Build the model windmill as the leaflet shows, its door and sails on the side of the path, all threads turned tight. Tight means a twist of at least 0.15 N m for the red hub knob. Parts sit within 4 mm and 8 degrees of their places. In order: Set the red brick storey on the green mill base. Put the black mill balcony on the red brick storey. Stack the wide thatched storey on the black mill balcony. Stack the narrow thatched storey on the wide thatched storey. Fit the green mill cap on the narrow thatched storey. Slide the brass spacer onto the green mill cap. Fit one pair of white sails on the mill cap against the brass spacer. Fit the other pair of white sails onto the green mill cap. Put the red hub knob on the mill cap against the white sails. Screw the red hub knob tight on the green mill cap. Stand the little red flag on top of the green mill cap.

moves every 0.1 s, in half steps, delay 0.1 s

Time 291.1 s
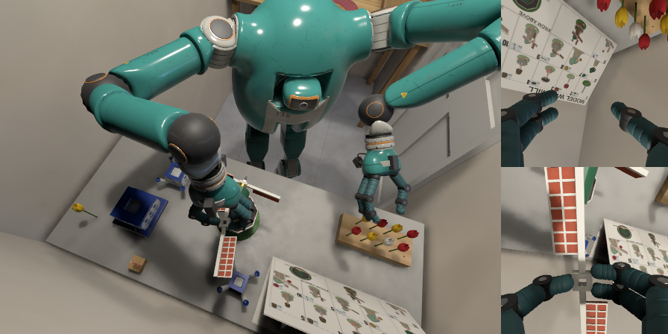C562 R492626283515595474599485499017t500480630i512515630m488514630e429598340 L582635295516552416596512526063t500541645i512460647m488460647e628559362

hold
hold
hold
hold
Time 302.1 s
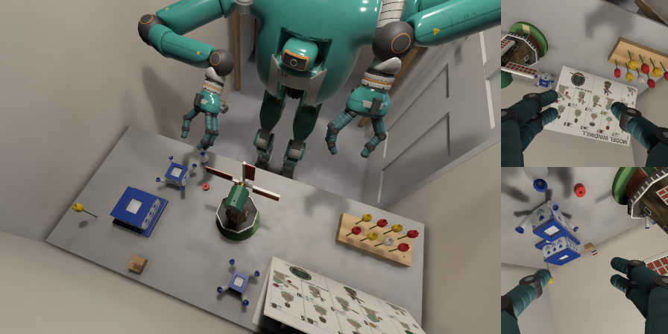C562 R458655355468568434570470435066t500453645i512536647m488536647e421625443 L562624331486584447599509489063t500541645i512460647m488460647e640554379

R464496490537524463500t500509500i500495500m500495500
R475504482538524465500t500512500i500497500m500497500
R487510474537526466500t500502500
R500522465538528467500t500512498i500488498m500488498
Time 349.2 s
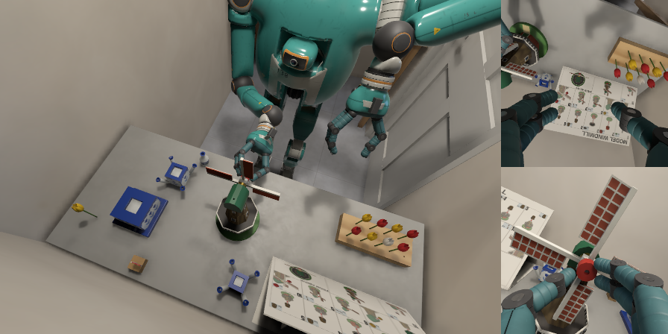C562 R501657328467493406434430528027t500478645i512522647m488521646e491689445 L562624331487584447599509489063t500541645i512460647m488460647e639554379

R500502500533508603500i500504500
R497502500535508602500i500501500m500501500e437478474
R497500500535508602500
R497498500535508602500e443472471
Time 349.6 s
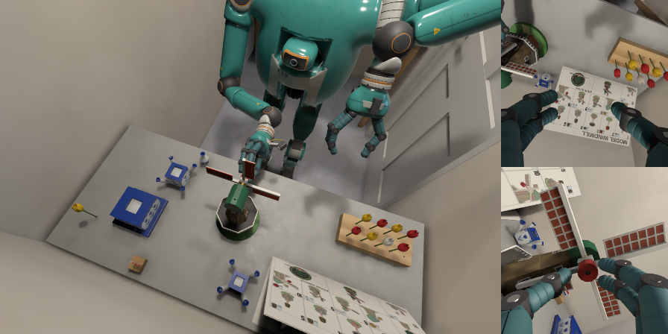C562 R501657328467491406505400507031t500476645i512524646m488524646e478685440 L562624331487584447599509489063t500541645i512460647m488460647e639554380

R499502501533508595500
R499500501522506559500
R500500500508502520500
hold
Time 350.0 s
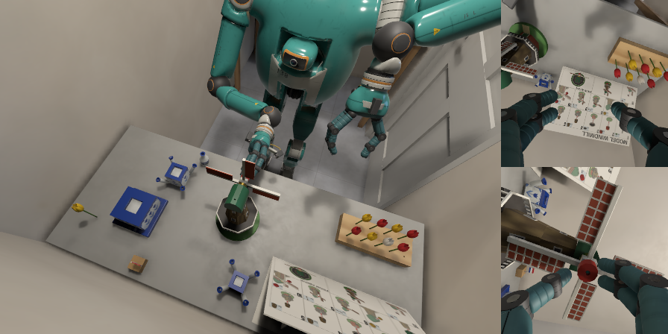C562 R501657328467492406540409494031t500476645i512524646m488523646e471681436 L562624331487584447599509489063t500541645i512460647m488460647e639554379

R500500500500500500500
R499498499t500504500i500496500m500497500
R497496494t500505500i500495500m500496500
R497496491500502497500m500496500
R499498493500502494500t500505500i500495500m500496500
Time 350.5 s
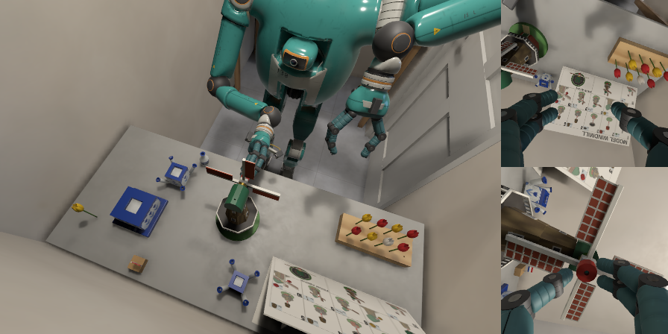C562 R500657327467492406540409494024t500479645i512521646m488521646e472681435 L562624331487584447599509489063t500541645i512460647m488460647e639554379

R500500497500500494500t500505500i500495500m500496500
R500500500499498493500t500505500i500495500m500496500
R500500500496498490500t500501500i500499500m500499500
R500500500494500481500t500508497i500495498m500495498e506504503
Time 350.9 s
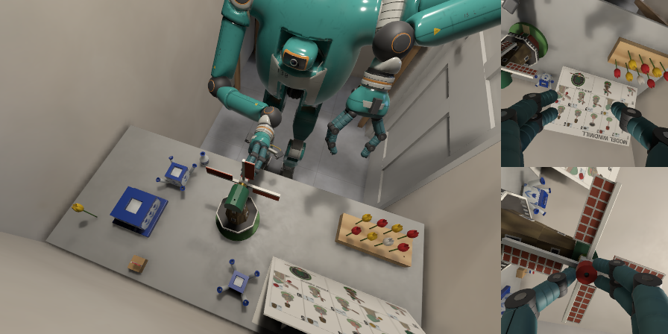C562 R500657327467493406535407495018t500482646i512517647m488518647e473681436 L562624331487584447599509489063t500541645i512460647m488460647e639554379

R500500500488498470500t500515494i500489496m500489496
R501500499484496447500t500519491i500486494m500486494
R503498500478496430500e538518517
R503498500481496436500t500518492i500485494m500485495
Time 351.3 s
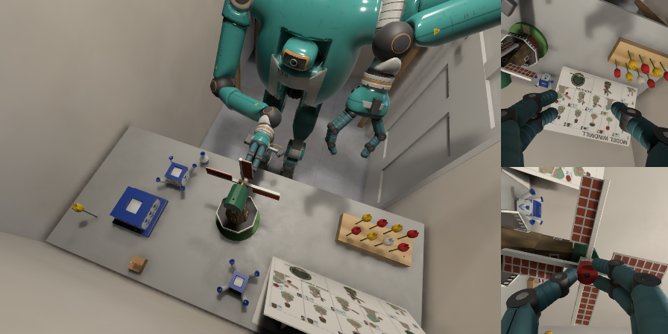C562 R500656327466494406498400507014t500485645i512516646m488517646e478684438 L562624331487584447599509489063t500541645i512460647m488460647e639554379

R503498500488496454500
R503498500494498476500
R503500500497500491500
hold
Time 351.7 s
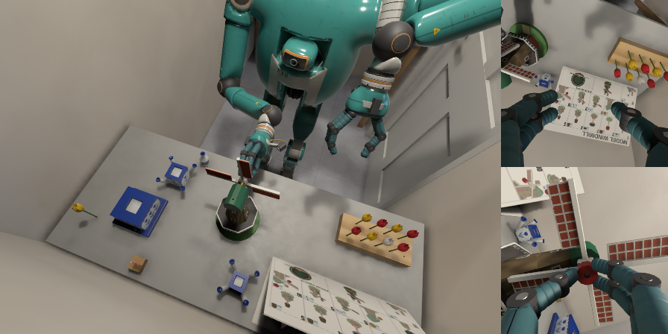C562 R501656326467496406477404513014t500485645i512515646m488517646e482685439 L562624331487584447599509489063t500541645i512460647m488460647e639554379

hold
R501500501495498483500
R501498501490498468500
R503498500487498463500
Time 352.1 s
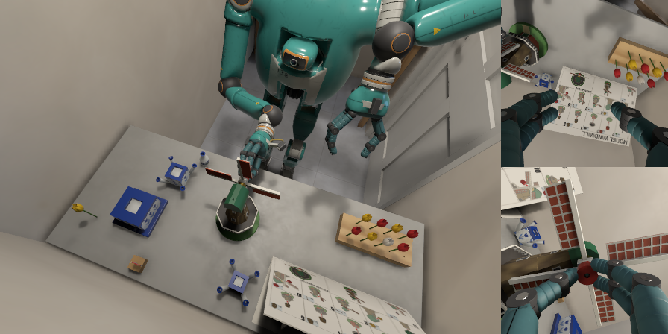C562 R500656327467496406469406515014t500485645i512515646m488517646e484686440 L562624331487584447599509489063t500541645i512460647m488460647e639554379

R503498500486498461500e522508506
R503500500484498460500
R501500499486498461500
R500498500491500476500
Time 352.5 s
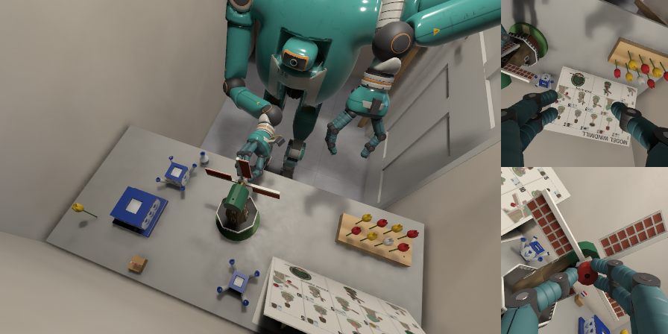C562 R501656326467496406441423524014t500485645i512515646m488517646e489688442 L562624331487584447599509489063t500541645i512460647m488460647e639554379

R501500501
R500500500500500497500i500488496m500484494
hold
hold
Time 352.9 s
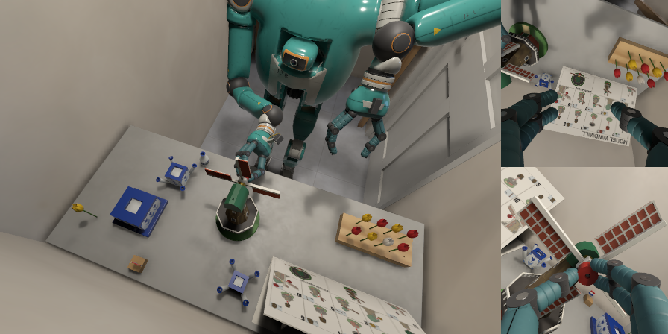C562 R501656326466496406439425525014t500485645i512515646m488518646e490688442 L562624331487584447599509489063t500541645i512460647m488460647e639554379

R503500500504500513500
R504498502508500523500
R506496503506500519500
R507494504e492496494
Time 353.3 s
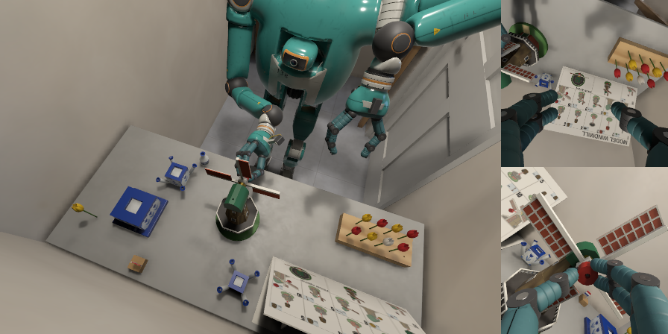C562 R501656327466496406448418522014t500485645i512515646m488517646e488688442 L562624331487584447599509489063t500541645i512460647m488460647e639554379

R506494503501500501500
hold
R504496504
hold
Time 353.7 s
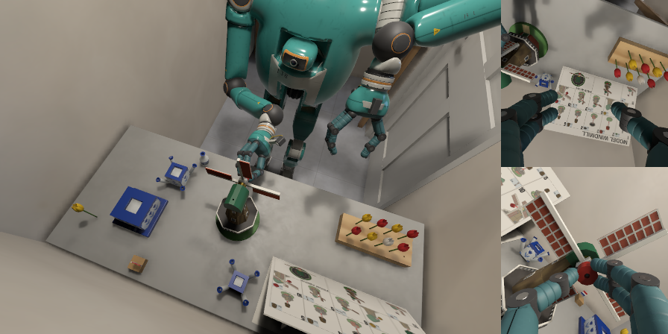C562 R501655326466497406449416521014t500485645i512515646m488517646e487687441 L562624330487584447599509489063t500541645i512460647m488460647e639554379

Rt500514494i500490496m500488496
Rt500505498i500497499m500496499
Rt500499500i500501500m500501500
Rt500498500i500502500m500502500
Rt500497500i500504500m500503500
Rt500497500i500504500m500504500
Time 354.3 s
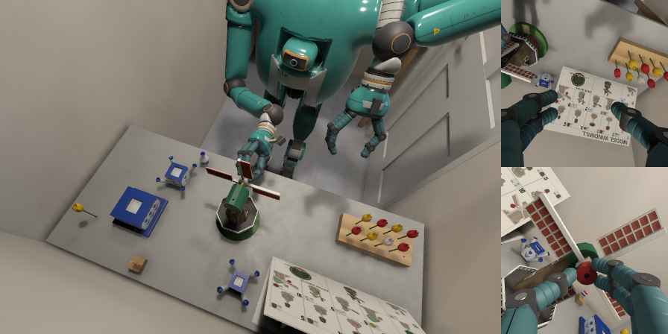C562 R502655327466496406449416521020t500481646i512517647m488520647e487687441 L562624331487584447599509489063t500541645i512460647m488460647e639554379

Rt500493500i500507500m500506500
Rt500493499m500503500
Rt500495500m500502500
R500500500t500499500
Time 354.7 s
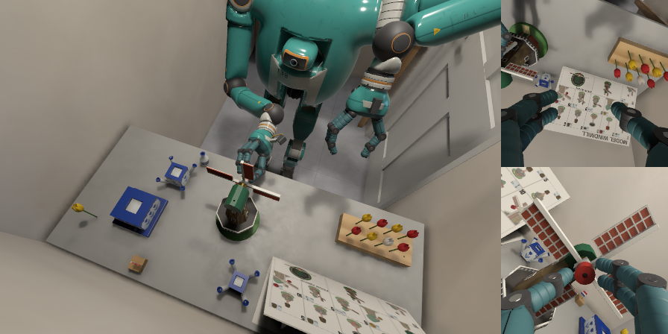C562 R502655327466496406449417521033t500474646i512524647m488524647e487687441 L562624331487584447599509489063t500541645i512460647m488460647e639554379

hold
hold
R501500504t500496500i500504500m500504500 L472504499496494501500
R504500510 L442508499491486503500
R506502521 L428510499489484502500
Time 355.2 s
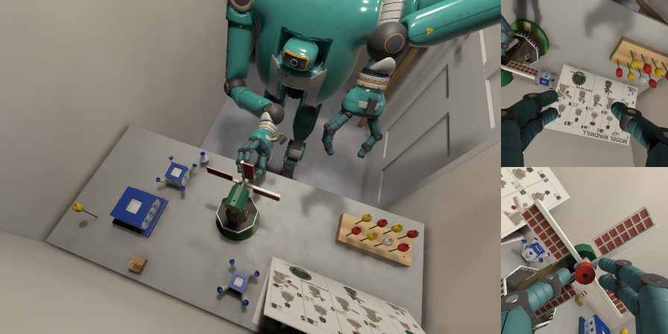C562 R502655328466496406449417521037t500472646i512526647m488526647e488688442 L557625330489582444599509494063t500541645i512460647m488460647e632553377

R510502534 L434508499489488502500
R515502549503500503500 L462506500493492501500e448488494
R509498557510500507500 L489502502e479492501
R471488548522502515500
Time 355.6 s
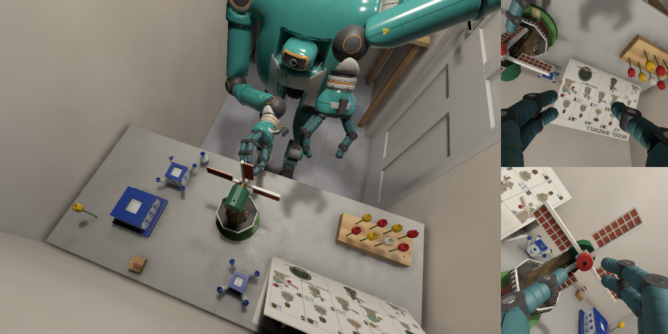C562 R504655339466500406452414517040t500471646i512528647m488528647e488690449 L548626330492579439599510500063t500541645i512460647m488460647e619550375

R429482533535504522500e445492491
R402468518541500527500e421478467 L499500499
R391466509541498527500e411464460
R388462500541496527500e405450457
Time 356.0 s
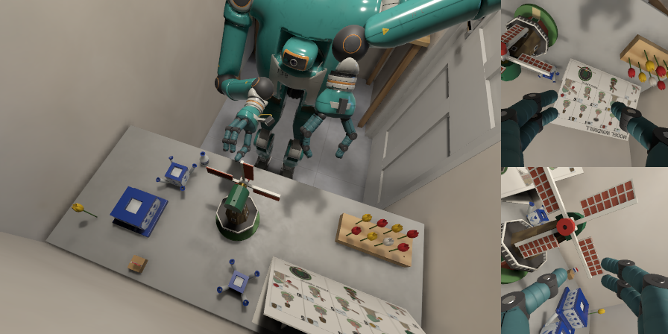C562 R482649343464521409471405490040t500471646i512528647m488528647e473686444 L548626330492579439599510500063t500541645i512460647m488460647e620550375

R388464495541494527500e407438456
R389466486543492526500e407430458
R389472478546490526500
R394476468544486524500
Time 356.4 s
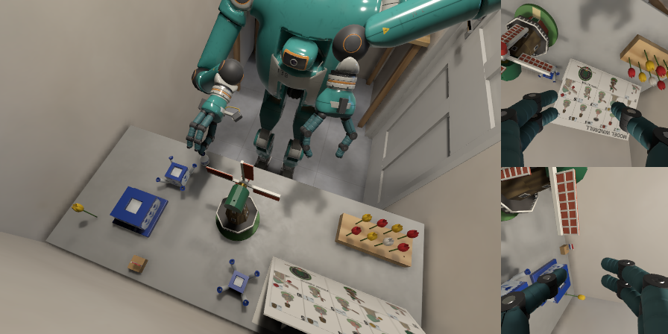C562 R460643340464540416489408461040t500471646i512528647m488528647e452670435 L548626330492579439599510500063t500541645i512460647m488460647e620550375

R402486460545484521500
R418494453540484520500
R434502449535486517500
R447510449529488514500
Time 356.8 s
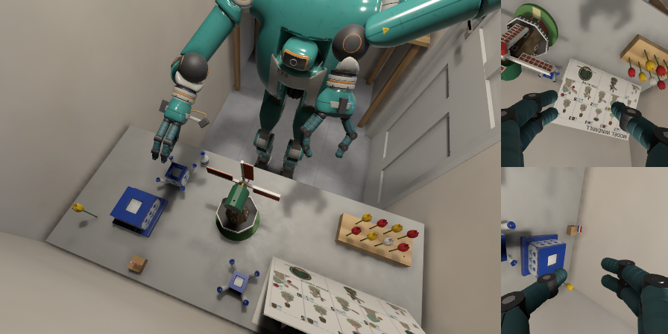C562 R440642329465560428510426433040t500471646i512528647m488528647e442654428 L548626330492579439599510500063t500541645i512460647m488460647e620550375

R459512453522488509500
R477508472513492505500
hold
hold
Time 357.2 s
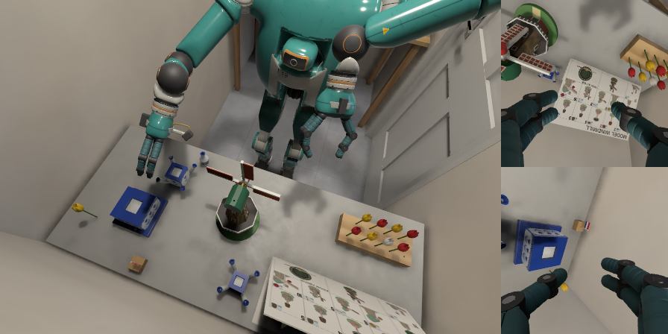C562 R436644324466565432515433428040t500471646i512528647m488528647e441648424 L548626330492579439600510500063t500541645i512460647m488460647e620550375

hold
B501500500
B506504500
B517511500
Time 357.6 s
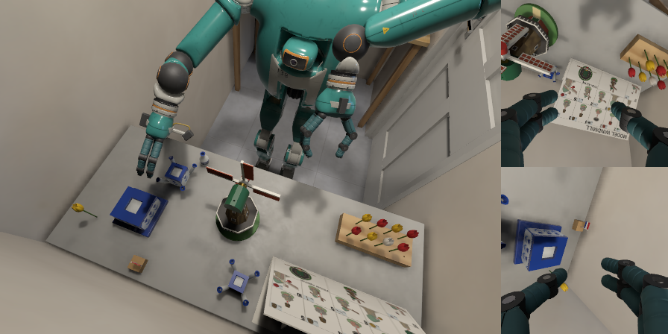C562 R436644324466565432515432428040t500471646i512528647m488528647e441648423 L548626330492579439600510500063t500541645i512460647m488460647e620550374

B529518499
B539524499
B546529499
B550532499
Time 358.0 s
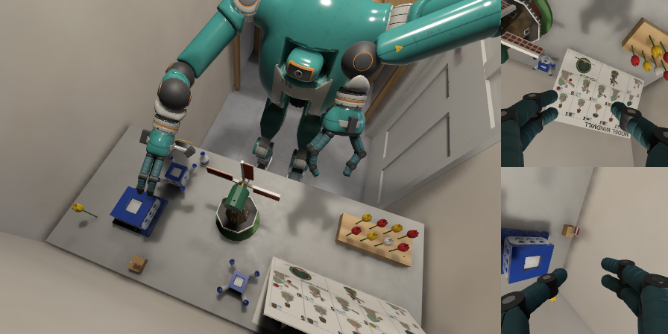C562 R440644306466565432515432428040t500471646i512528647m488528647e445648405 L552627311492579439600510500063t500541645i512460647m488460647e624550356

B551532499
B548530499
B542526499
B534521499
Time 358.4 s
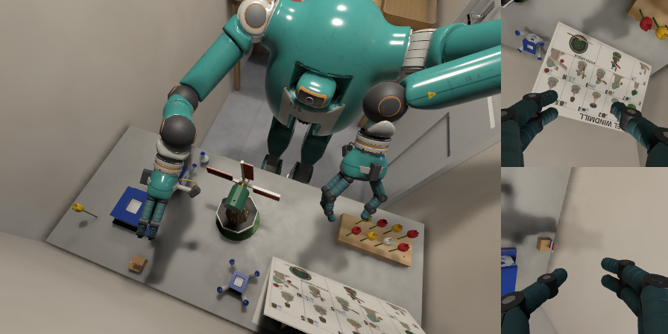C562 R445644281466565432515432428040t500471646i512528647m488528647e450648381 L557627286492579439599510499063t500541645i512460647m488460647e629550331

B524515499
B512508500
hold
hold
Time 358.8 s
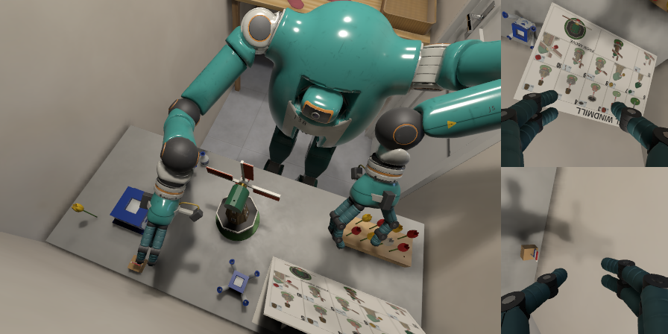C562 R447644273466565432515432428040t500471646i512528647m488528647e452648373 L559627278491579439599510499063t500541645i512460647m488460647e631550323

hold
hold
hold
hold
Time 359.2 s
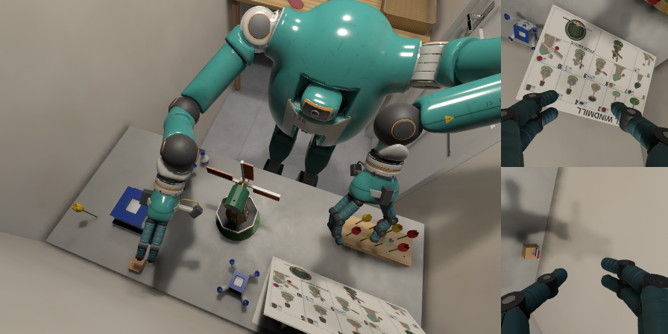C562 R447644274466565432515432428040t500471646i512528647m488528647e452648374 L558627279492579439599510499063t500541645i512460647m488460647e631550324

hold
hold
hold
R497504500i500501500m500501500
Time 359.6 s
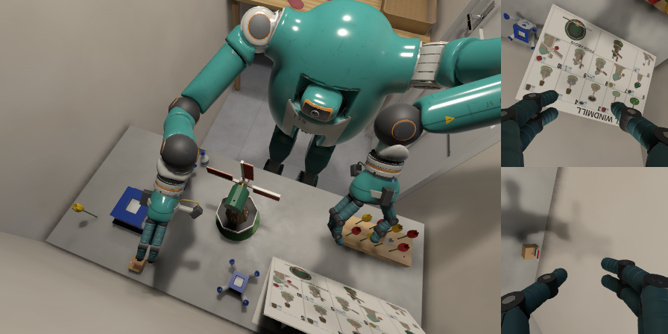C562 R447644274466565432515432428040t500471646i512528647m488528647e452648373 L558626279492579439599510499063t500541645i512460647m488460647e631550324

R482516501505500506500t500495500i500505500m500505500
R465532503512498510500
R457554504522496518500
R455574504529494525500i500502500
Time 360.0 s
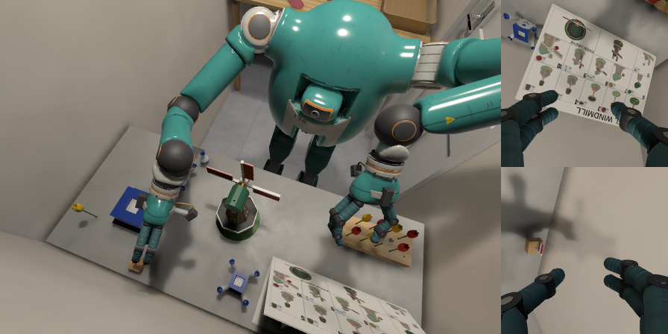C562 R439653275460569440523444421049t500466646i512532647m488532647e451648375 L558626279492579439599510499063t500541645i512460647m488460647e631550324

R459590503536492530500
R463598501541492530500
R465588497540492526500
R463572493537492523500
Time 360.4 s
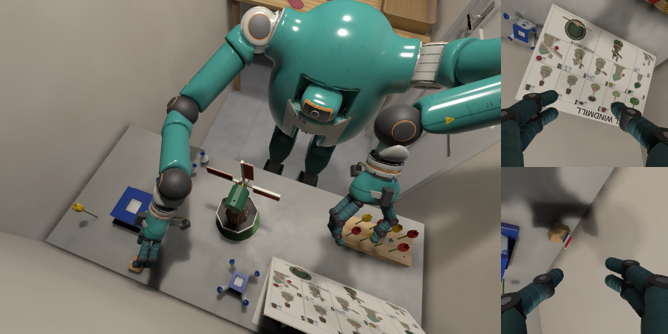C562 R431671275450574456535471411050t500466646i512533647m488533647e452647373 L558626279492579439599510499063t500541645i512460647m488460647e631550324

R461552493533492518500
R458536493529492514500
R463526493522494509500
R470520495517496506500
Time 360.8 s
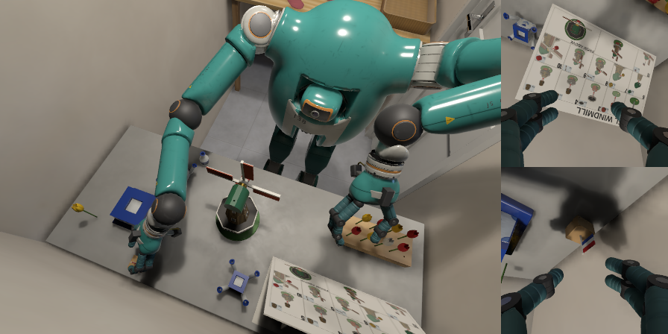C562 R422681274443577471543498410050t500466646i512533647m488533647e456642366 L558626279492579439599510499063t500541645i512460647m488460647e631550324

R483510497
R496502498501500501500
hold
hold
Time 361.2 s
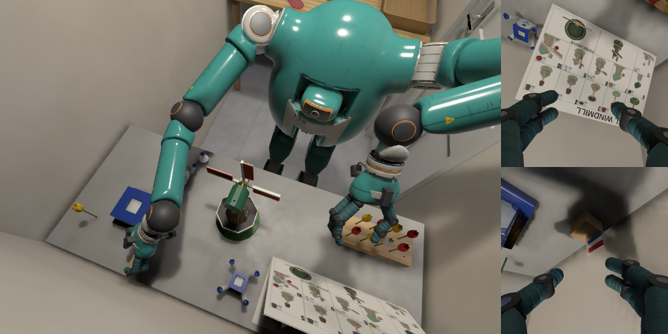C562 R420682274442577472543500410050t500466646i512533647m488533647e457641364 L558626279492579439599510499063t500541645i512460647m488460647e631550324

R506510497503496503500
R512522495504492504500
R510536496503494503500
R504544499
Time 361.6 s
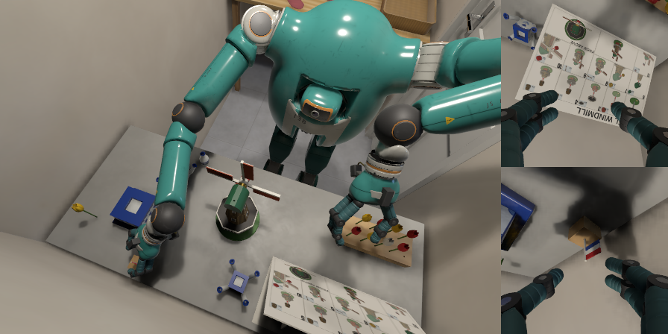C562 R422686273441576472546503411050t500466646i512533647m488533647e458643364 L558626279492579439599510499063t500541645i512460647m488460647e631550324

R500542500
R500532500
R500516500
hold
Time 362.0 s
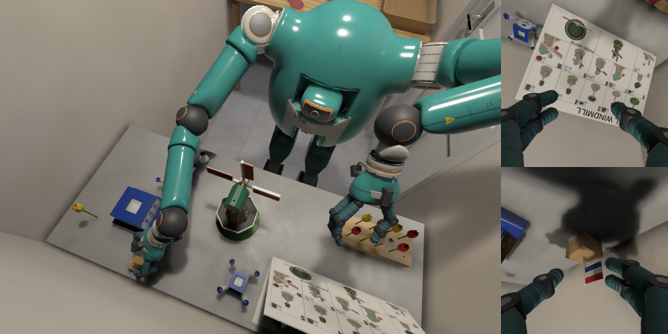C562 R422693273442576472546503411050t500466646i512533647m488533647e460645364 L558626279492579439599510499063t500541645i512460647m488460647e631550324

hold
Rt500504500i500496500m500495500
R500500500t500505500i500495500
Rt500505500i500495500m500495500
Rt500505500i500495500m500494500
Rt500505500i500495500m500494500
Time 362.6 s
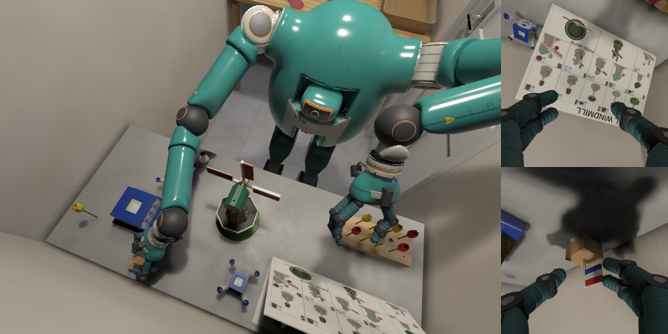C562 R422693273442576472546503411041t500470646i512528647m488528647e460645364 L558626279492579439599510499063t500541645i512460647m488460647e631550324

Rt500505500i500495500m500494500
Rt500505500i500495500m500494500
Rt500505500i500495500m500494500
Rt500505500i500495500m500494500
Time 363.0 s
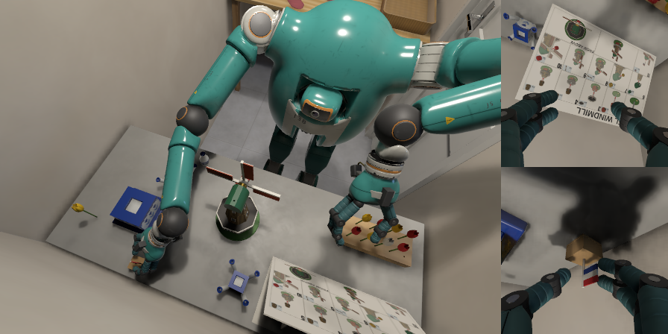C562 R422693273442576472546503411028t500476646i512523647m488521647e460645364 L558626279492579439599510499063t500541645i512460647m488460647e631550324

Rt500505500i500495500m500494500
Rt500505500i500495500m500494500
Rt500505500i500495500m500494500
Rt500505500i500495500m500494500
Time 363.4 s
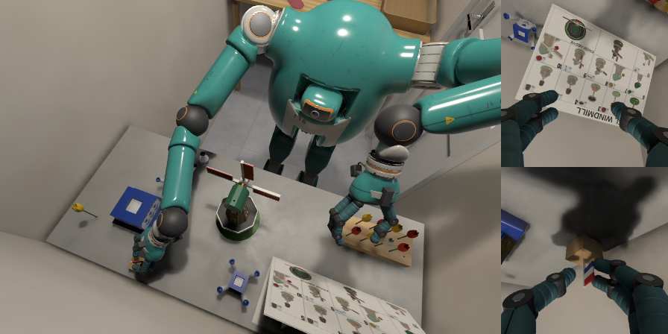C562 R422693273442576472546503411015t500483646i512516647m488513647e460645364 L558626279492579439599510499063t500541645i512460647m488460647e631550324

Rt500505500i500495500m500494500
Rt500505500i500495500m500494500
Rt500505500i500495500m500494500
Rt500505500i500494500
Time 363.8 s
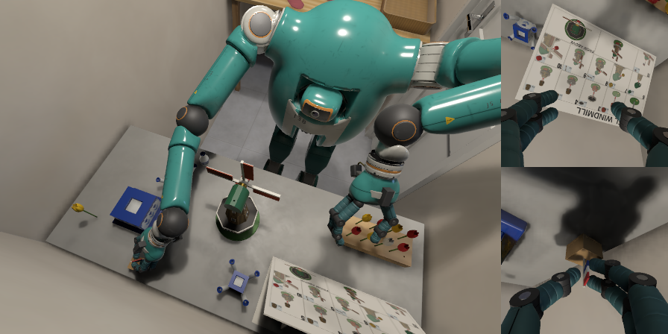C562 R422693273442576472546503411003t500489646i512511647m488507647e460645364 L558626279492579439599510499063t500541645i512460647m488460647e631550324

Rt500505500i500494500
R500498500t500501499i500499499m500498499
R500484500t500505497i500497498m500494497
R500466500501498499500t500510495i500493496m500490495
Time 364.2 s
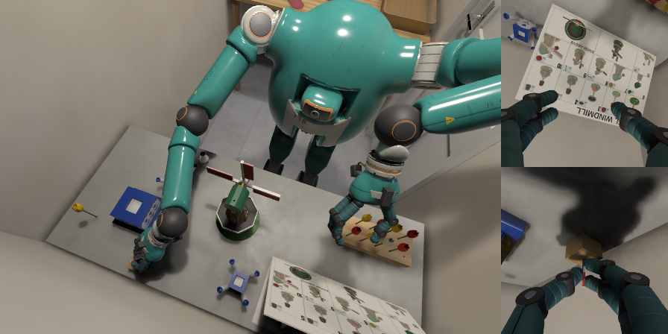C562 R422692273442576472546503411000t500490646i512508647m488505647e460645364 L558626279492579439599510499063t500541645i512460647m488460647e631550324

R501456507506492497500t500513494i500491496m500489495
R501458518510484496500i500491496
R505474544516472491500
R510490567522460488500
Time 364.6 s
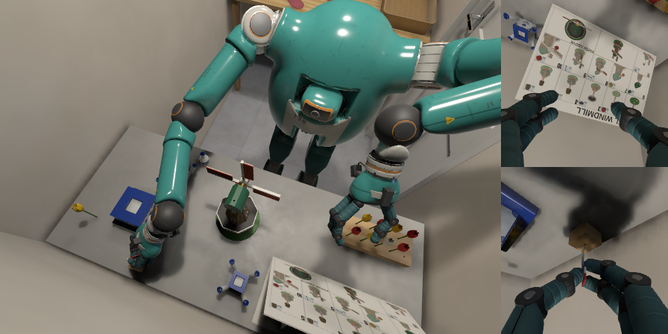C562 R423684276446579471554506416000t500492645i512508646m488505647e453643369 L558626279492579439599510499063t500541645i512460647m488460647e631550324

R515500584522452488500
R521500590520450487500
R525496586520450487500
R527490579517448486500
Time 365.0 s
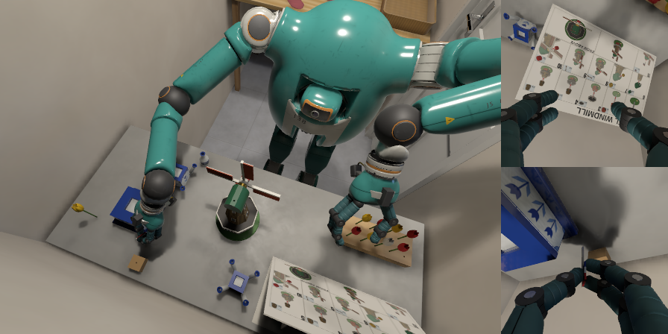C562 R427683294465588468580511442000t500492645i512508646m488505647e440644388 L558626279491579439599510499063t500541645i512460647m488460647e631550324

R529484572515446486500
R532478566512446486500
R536470556509446486500
R539464548508446485500
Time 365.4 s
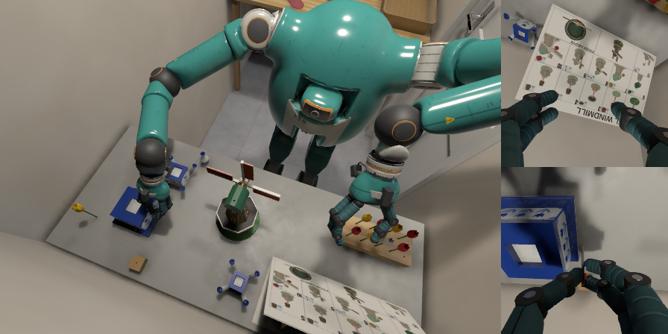C562 R435678310489594467599506484000t500492645i512508646m488505647e433640402 L558626279491579439599510499063t500541645i512460647m488460647e631550324

R541456538506444486500
R543448531502444487500
R547442522498446486500
R552438515495446486500
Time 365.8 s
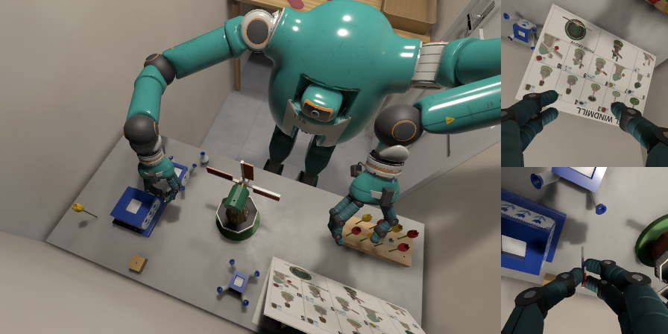C562 R446667318512594469597496526000t500492645i512508646m488505647e431635406 L558626279492579439599510499063t500541645i512460647m488460647e631550324

R555430506492446486500
R558426501491446487500
R561424492488448487500
R566420485486448485500
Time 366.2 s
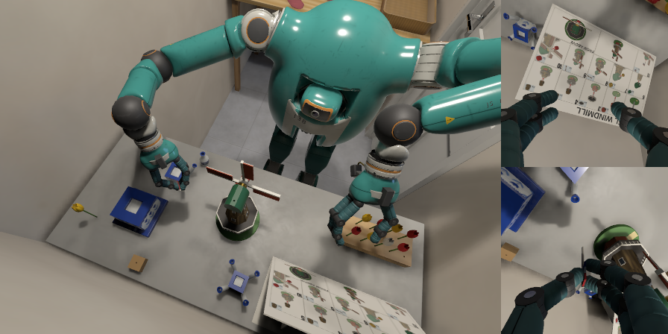C562 R457653318531591471581491558000t500492645i512508646m488505647e431631401 L558626279492579439599510499063t500541645i512460647m488460647e631550324

R571420480484450485500
R573424476481452485500
R570434473481456485500
R566444471482462487500
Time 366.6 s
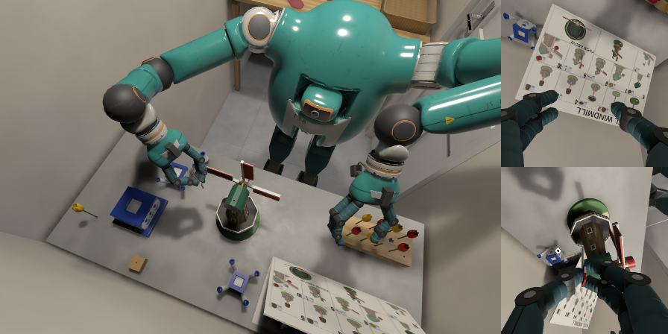C562 R475634313553581475549494587000t500492645i512508646m488505647e435629388 L558626279492579439599510499063t500541645i512460647m488460647e631550324

R560462474485472490500
R555480477488480492500
R539506483493488496500
R523524490497496497500
